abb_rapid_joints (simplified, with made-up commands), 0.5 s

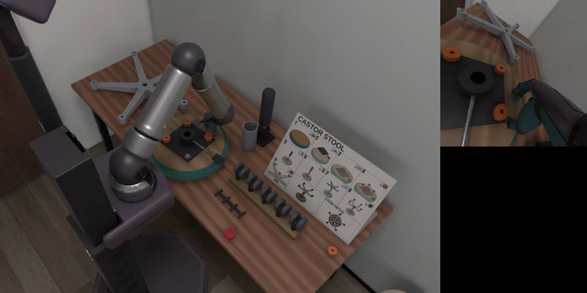R joints -9 52 -4 104 -96 -35 42, 508 151 96, 0 0 -100, 37 93 0, 40, tips 10 21 124, 24 76 125, 6 77 125, -10 40 66, -22 40 59. Torso joints 671. Base. Camera -192 -673 1307, 43 47 -77, 74 -67 1
MoveAbsJ [-8.6,51.7,-3.9,103.8,-96.2,-35.2,42.1], v10, fine, tool0;
g_MoveTo 40.3;
Set_thumb [10.3,21.1,123.7];
Set_index [24.0,76.2,125.4];
Set_middle [6.4,76.7,125.5];
Set_ring [-9.8,39.9,66.0];
Set_little [-21.7,39.6,59.3];
Set_torso [670.6];
Set_base [0.0,0.0,0.0];

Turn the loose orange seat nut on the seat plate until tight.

MoveAbsJ [-6.6,51.6,-2.7,108.2,-91.7,-34.5,34.6], v60, fine, tool0;
g_MoveTo 44.3;
Set_thumb [14.4,17.0,124.9];
Set_index [24.0,76.1,125.4];
Set_middle [6.4,76.5,125.4];
Set_ring [-9.8,39.8,66.0];
Set_little [-21.6,39.6,59.3];
Set_base [0.0,0.1,0.0];
